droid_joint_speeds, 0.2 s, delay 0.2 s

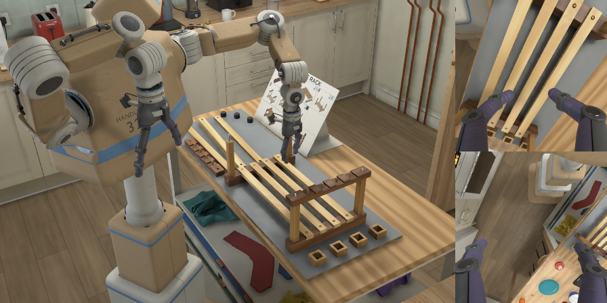R joints 145 28 -100 117 -83 50 87, 284 -200 526, 0 0 -100, 0 100 0, 126, tips 0 -74 146, 0 74 147. L joints 100 59 -125 106 -62 -2 44, 335 409 196, 0 0 -100, 2 100 0, 50, tips 0 34 145, 0 -33 146. Torso joints 749. Base. Camera 976 -966 1161, -47 71 -53, 85 52 -5

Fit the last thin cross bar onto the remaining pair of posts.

[0.01, 0.00, -0.01, -0.01, -0.01, 0.01, -0.02, 0.00, 0.000, 0.000, 0.000, 0.000, 0.000, 0.000, -0.35, 0.63, -0.04, 0.16, 0.27, -0.33, -1.59, 0.60, 0.000, 0.000, 0.000, 0.000, 0.000, 0.000, -0.003, 0.000, 0.000, 0.00]
